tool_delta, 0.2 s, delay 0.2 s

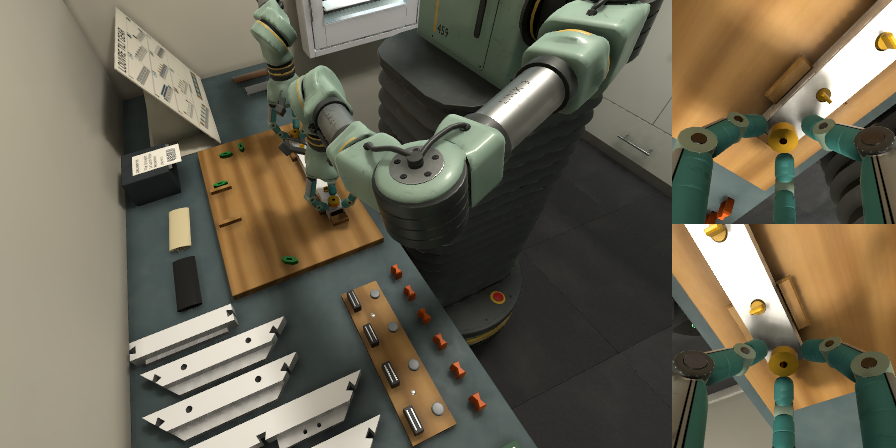R -152 542 770, 1 100 -1, -84 1 54, 33, tips 0 -25 147, 21 13 147, -21 12 146. L -50 543 522, 2 100 1, -10 -1 99, 35, tips 0 25 147, 22 -12 147, -22 -12 147. Base. Camera 1368, -6 77 64, 100 8 0

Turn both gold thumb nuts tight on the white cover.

R500499500501499428501t500500500i500500500m500500500 L500500499499501428501t500500500i500500500m500500500 B500500500
